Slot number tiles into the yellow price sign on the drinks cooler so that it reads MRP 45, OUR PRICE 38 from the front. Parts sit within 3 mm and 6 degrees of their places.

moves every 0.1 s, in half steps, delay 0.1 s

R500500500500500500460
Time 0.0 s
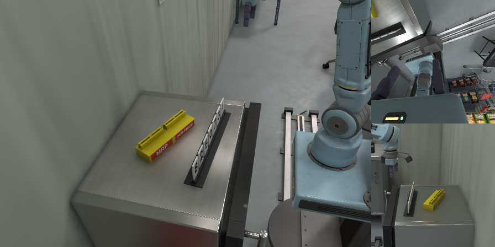C540 R554601511497600499542502591072e607557448

R496504494502496502460
R491510485504492506460
R479520465511482509463
R464534443515468515500
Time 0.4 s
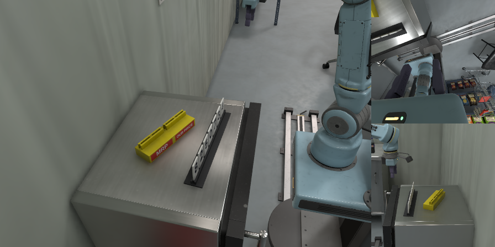C540 R553603508494600502538501592039e608557447

R452546419519458519500
R447552410521454518500
R443554404523450518500
R441554404523450518500
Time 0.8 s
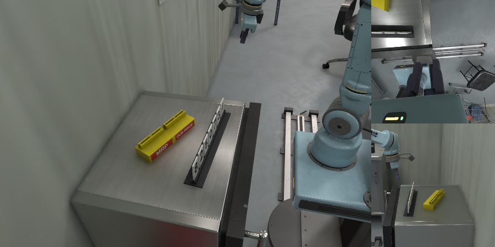C540 R542613491479597513507489599023e616556437

R443554402519450515500
R444556400513448509500
R444558400508448501500
R446558398504448496500
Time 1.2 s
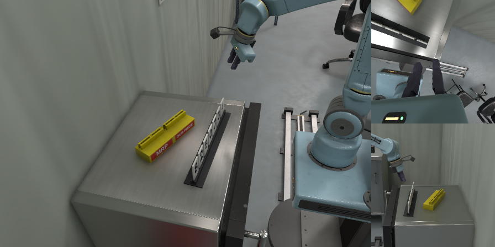C540 R529625470465593514472475593023e620555433

R448558398497448490500
R450560397493446484500
R448560396489446483500
R448558396489446485500
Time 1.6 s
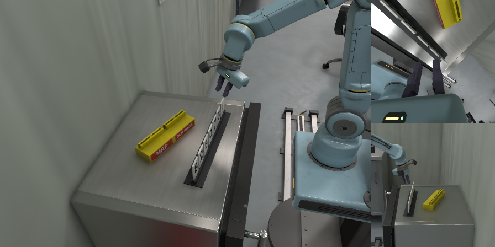C540 R518638447471596499436481574023e609556436

R453554403489448487500
R457552409487452487500
R464544424487460489500
R474532442489470493500
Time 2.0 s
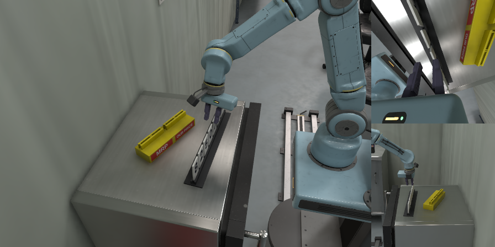C540 R508650426485597482411495546023e589561441

R483518463492480495500
R491510483496490496500
R496504494
hold
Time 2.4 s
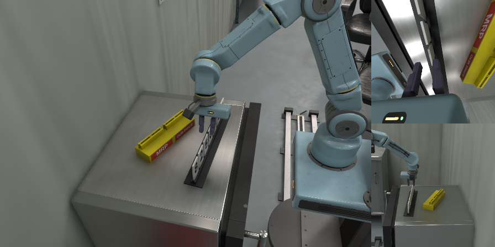C540 R505654419491597476406500535023e579565442

hold
R500502500
R502510500
R504524500
R504540500
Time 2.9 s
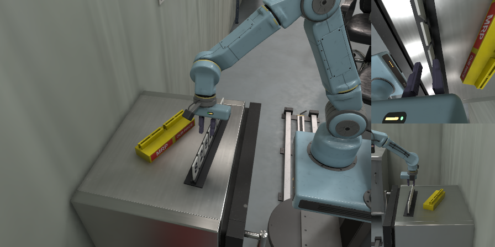C540 R505655419491597476406500535023e579565442

R502550500
R502550500e475514514
R502540498
R504526500
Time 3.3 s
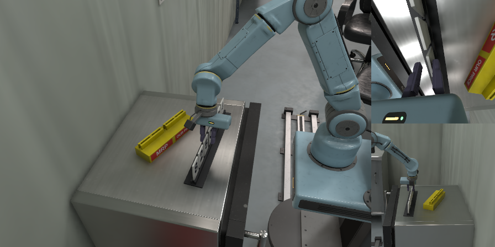C540 R505665419491597476406500535023e574567444

R504514498
R502506500
hold
hold
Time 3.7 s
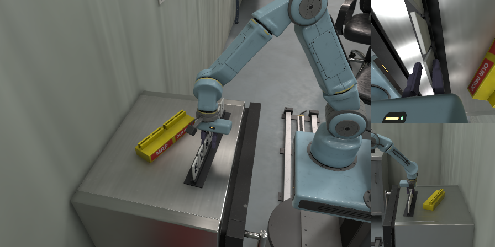C540 R506669419491597476406500535023e572568445

R500500500500498500477
hold
hold
hold
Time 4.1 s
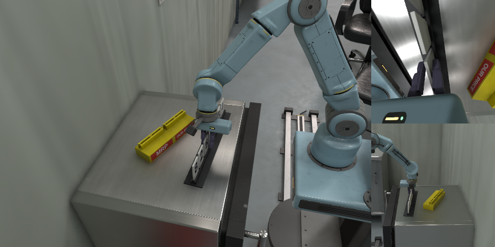C540 R506669419491597476406500534009e572569445

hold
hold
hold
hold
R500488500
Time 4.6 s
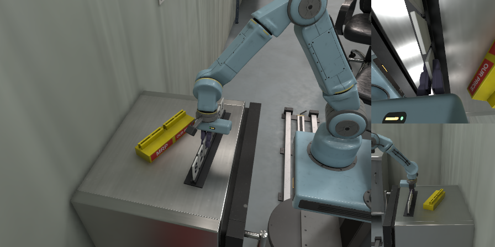C540 R506669419491597476406500534004e572569445

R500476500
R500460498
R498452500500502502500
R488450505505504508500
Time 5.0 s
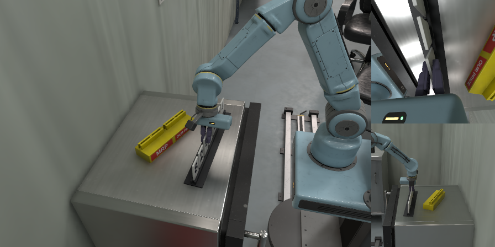C540 R506662419491597476406500534006e575567444

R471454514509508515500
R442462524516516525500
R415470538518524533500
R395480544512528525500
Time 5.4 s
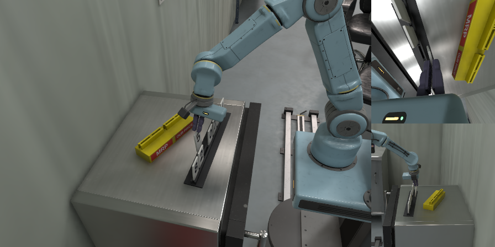C540 R497653423476596486411484542004e579565441

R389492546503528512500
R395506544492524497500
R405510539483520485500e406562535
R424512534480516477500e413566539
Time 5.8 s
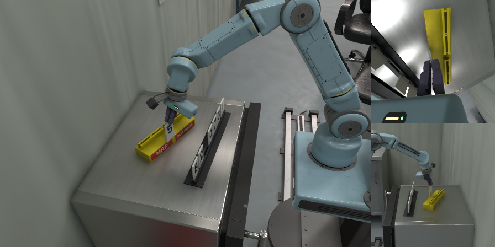C540 R474651432470595491421480558004e567571440

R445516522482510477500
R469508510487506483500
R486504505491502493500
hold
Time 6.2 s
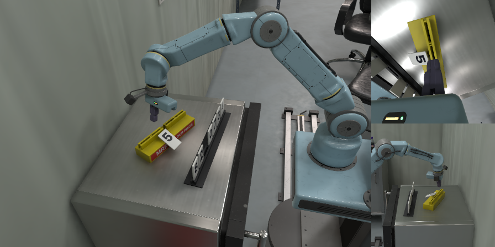C540 R464653436483597481424499565000e552583447

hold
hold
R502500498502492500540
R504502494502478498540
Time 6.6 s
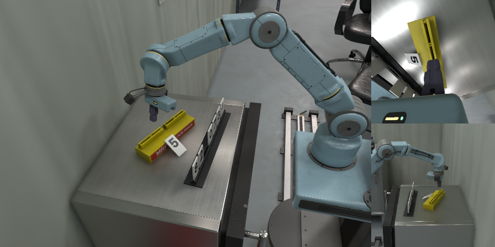C540 R464653436483597480423500564000e551584447

R509504487504456496540
R515506483506434496540
R518512477506416496538
R518518475502408494500
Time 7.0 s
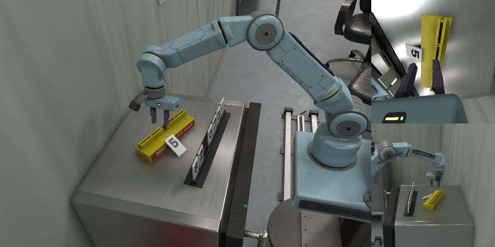C540 R466654433494598479405500530040e549586448

R518526473496406494500
R518532475492408495500
R518538477490410495500
R516540477486418495500e469542510
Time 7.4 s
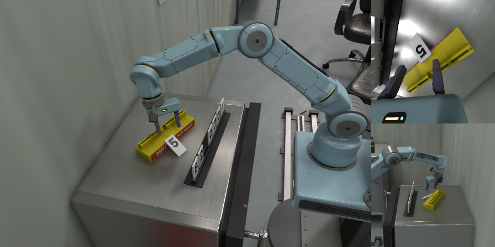C540 R470660428513597478408504460057e543593450

R513532481486438495500e477536510
R509524489490456497500e484526505
R507514491494472498500
R504508496496488500500
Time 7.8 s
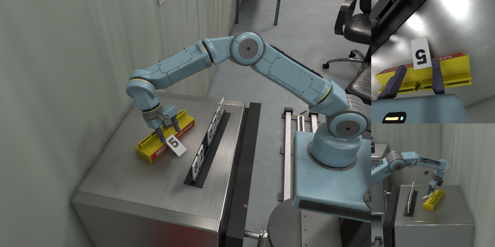C540 R473667424526594478433501425057e538601451

R500502498498496500500
R500500500
hold
hold
hold
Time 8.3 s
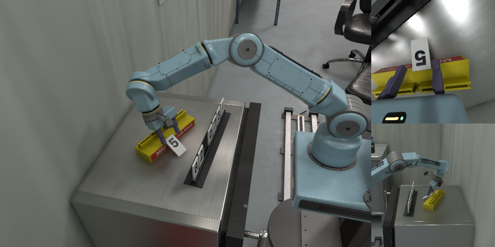C540 R473668424526594478436500423057e537602451

R504508502498500498500
R508514501498502496500
R508524499498502498500
R510528495
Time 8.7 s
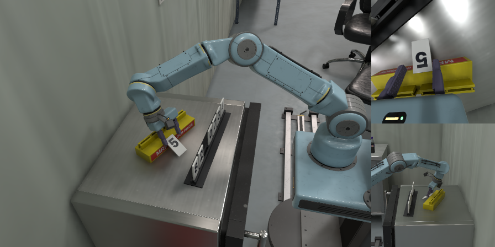C540 R474670424528593477435500424057e537602452

R512528495
R510522497
R506516500
R504510500
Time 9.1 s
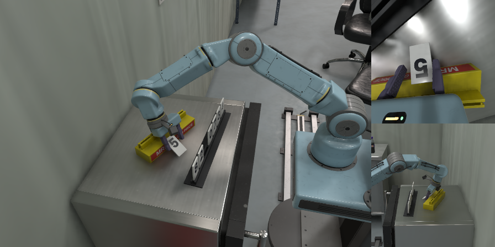C540 R476675423527593476435499424057e537602453

hold
hold
R500500500500500500460
R500500500500500500460
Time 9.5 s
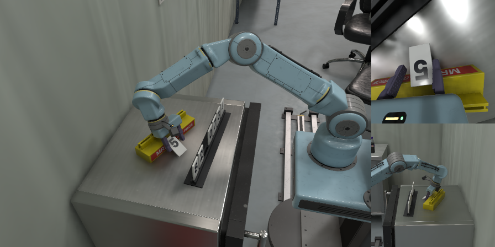C540 R477676423527593476435500424057e537602454

R500500500500500500460
R500500500500500500460
R500500500500500500490
R500500500500500500490
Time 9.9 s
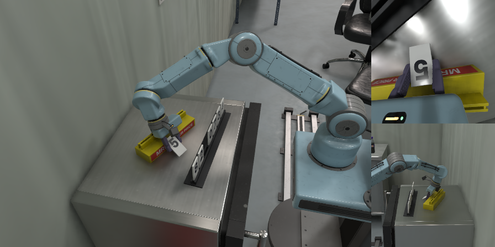C540 R477676423527593476435500424041e537602454

R500500500500500500490
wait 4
R500488500
R498474500504500504500
R496456502513500515500
R492446505520498525500
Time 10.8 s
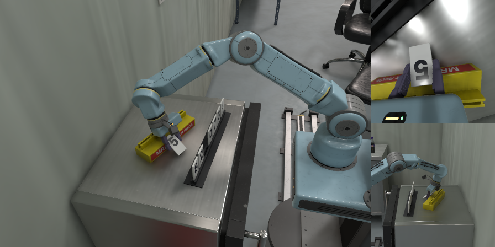C540 R476673423526594477435500424041e538601453

R485440511529500534500
R475442516535500540500
R469444516537500543500
R465454519535500544500e540456467
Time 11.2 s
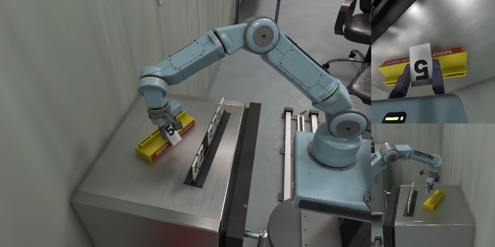C540 R473661425503600497436500423041e547588446

R463464521537500543500e534466467
R465476521535500542500
R467488516533500540500
R471498516529500534500
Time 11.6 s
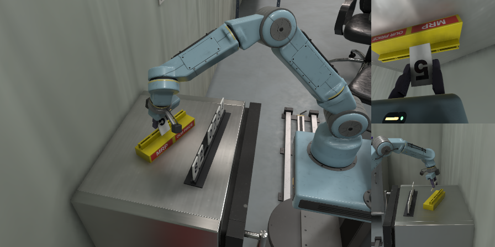C540 R466653430472593523436500423041e554580439

R475506512520500523500
R483508509513500515500
R490508507
R496504502
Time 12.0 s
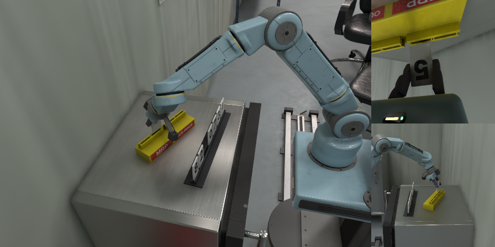C540 R460653432455581537436500423041e555579433

hold
R500502500
hold
hold
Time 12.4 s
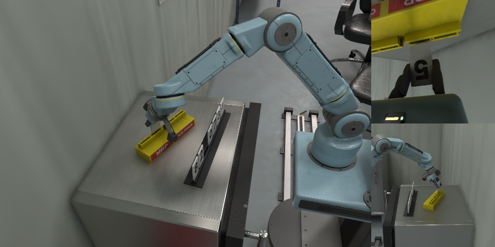C540 R460654433455581538436500423041e555580433

hold
R498504500
R498508500
R498512498
R500512498
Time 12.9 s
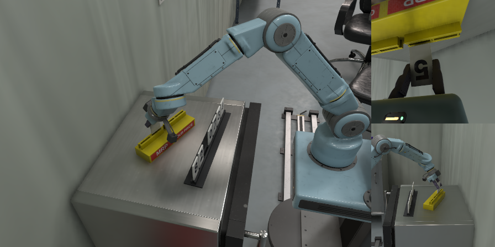C540 R460655433455581538436500423041e554580433

R500516500
R500518500
R500520500500500500500
R500518500
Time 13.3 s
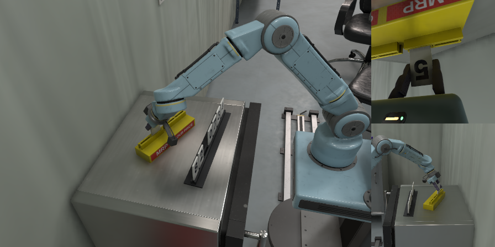C540 R459658433454581538436500423041e553581432

R500514500
R500510500
hold
hold
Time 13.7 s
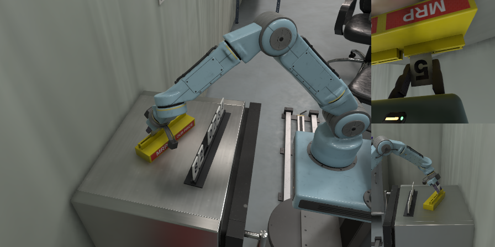C540 R459661433454580538436500423041e552582432

R500502500500500500517
hold
hold
R500500500
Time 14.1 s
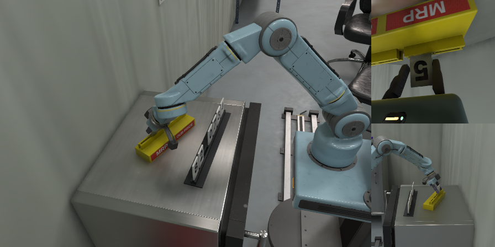C540 R459662433454580538436500423056e552582432

hold
hold
R502494496
R505486488
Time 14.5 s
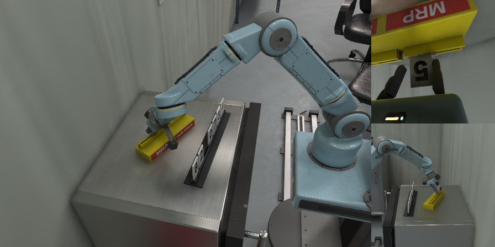C540 R459662433454580538436500423058e552582432

R514472479
R528460472
R545452459498502500500
R558450446494506500500
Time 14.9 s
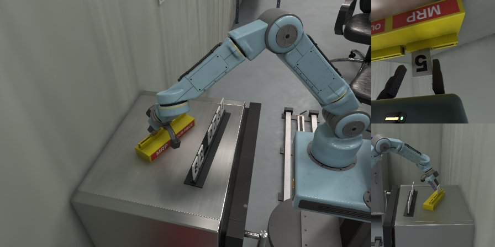C540 R463656429454580538436500423058e556579430

R567458435478518500500
R573470426458534497465
R573488424441554494500
R571502425431566489500
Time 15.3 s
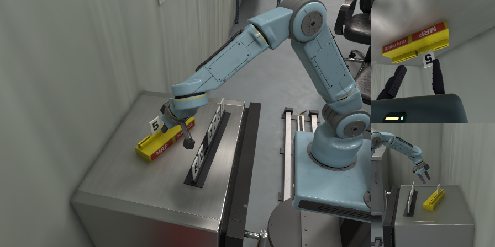C540 R477647415459586530426488434058e567571428

R565516429429574483500e512492525
R558526438432578477500
R543534453442572472500
R529534464450564470500
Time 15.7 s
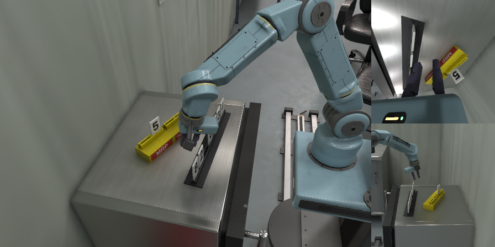C540 R491650399477597499403477492023e571569431

R516530479462548475500
R507524489475530482500
R504516496487514491500
R500508500496506496500
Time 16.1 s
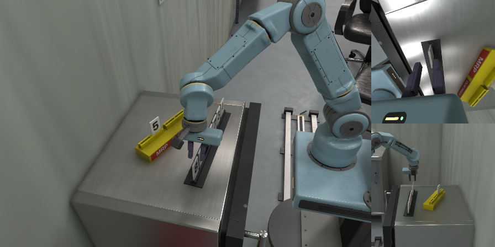C540 R496656394490597477405498531023e567571435

hold
R500502500
hold
R500500500
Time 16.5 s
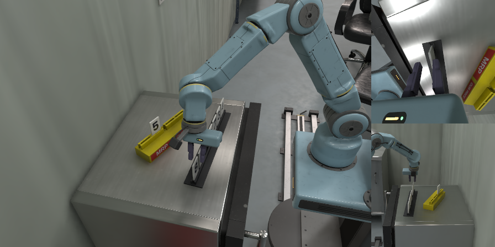C540 R496657394491597476406500534023e567571436

hold
hold
R507500489
R516500475500498500500
R534500447500496500500
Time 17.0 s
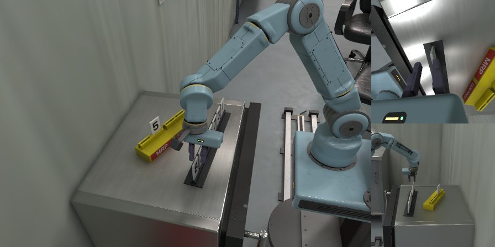C540 R497657392492597476406500533023e567571435

R551500426500494500500
R560500411500492500500
R560500411500492500500
R551500426500494500500e512494473
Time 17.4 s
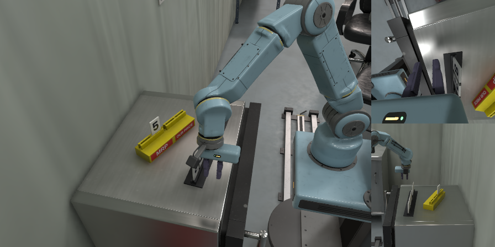C540 R508657376493597475404500529023e571569429

R540500443500496500500e507498481
R522500466
R511498483
hold
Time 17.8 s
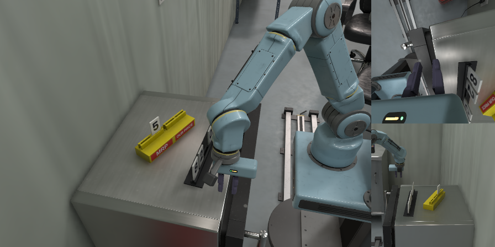C540 R515657365493597475404500527023e573568424

hold
hold
R510500493500498500500
R523500484
R542500473500498500500
